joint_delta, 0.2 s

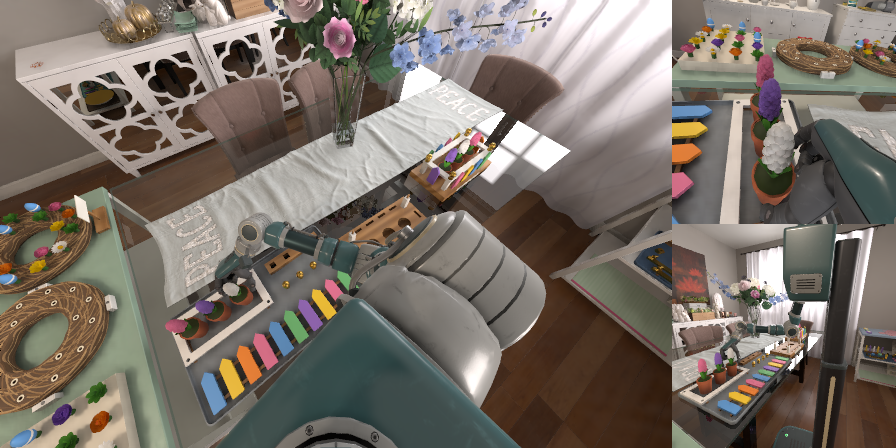R joints 13 15 -27 89 59 -73 -23, 421 38 74, -38 28 -88, 58 81 0, 45, tips 15 6 124, 15 88 125, 6 44 75, -10 40 66, -21 39 59. Torso joints 811. Base. Head -46 60. Camera 99 -50 755, 34 -36 -87, -72 -69 0

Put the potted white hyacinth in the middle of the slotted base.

R492498498498496511495500t500500500i500500500m500500500r500500500l500500499 B500500500
